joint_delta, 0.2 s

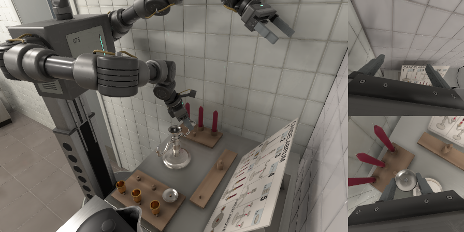R joints 90 8 -106 99 -60 -27 -31, 556 0 1001, 40 21 -89, 47 -88 0, 52. L joints 116 -22 132 31 47 3 46, 845 4 1371, 75 -40 -53, -46 -89 2, 110. Torso joints 855. Camera 742 -690 1507, -29 79 -54, 95 31 -5

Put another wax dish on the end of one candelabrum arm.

R500500500500500500500517
